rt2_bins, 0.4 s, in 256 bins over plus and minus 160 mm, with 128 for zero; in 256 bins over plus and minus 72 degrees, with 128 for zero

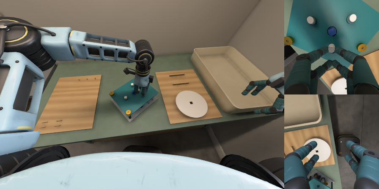R 315 -423 1038, 0 -1 -100, -100 -1 0, 63, tips 19 -40 131, 19 40 131, -19 40 131, -19 -40 131. L 421 14 934, 0 2 -100, 95 -32 -1, 11, tips 19 13 130, 19 -14 131, -19 -4 131, -19 7 131. Base. Camera 123 0 1351, 55 3 -84, 4 -100 0

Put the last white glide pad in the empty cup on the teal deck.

0 128 128 128 128 128 128 108 128 128 128 128 128 128 128 128 128 128 128 128 126 121 118 127 128 126 255 128 128 128 128 128 128 128 128 128 128 128 128 128 128 128
